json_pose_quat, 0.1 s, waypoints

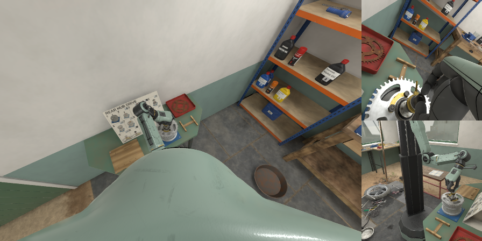R 575 76 203, 1 0 -100, 22 -98 0, 7, tips 22 37 128, 24 73 131, 8 54 76, -13 52 68. Base. Head -3 58. Camera 98 -4 992, 53 -3 -85, -5 -100 0
{"arm": {"position": [0.575, 0.076, 0.203], "rotation": [0.001, -0.994, -0.110, -0.003], "gripper": 0.007, "thumb": [0.022, 0.037, 0.128], "index": [0.024, 0.073, 0.131], "middle": [0.008, 0.054, 0.076], "ring": [-0.013, 0.052, 0.068]}, "base": [0.000, 0.000, 0.000], "head": [-0.055, 1.013]}

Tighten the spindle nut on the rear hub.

{"arm": {"position": [0.576, 0.075, 0.203], "rotation": [-0.001, -0.993, -0.115, 0.002], "gripper": 0.000, "thumb": [0.022, 0.041, 0.127], "index": [0.024, 0.069, 0.129], "ring": [-0.013, 0.051, 0.068]}, "base": [0.000, 0.000, 0.001], "head": [-0.050, 1.011]}
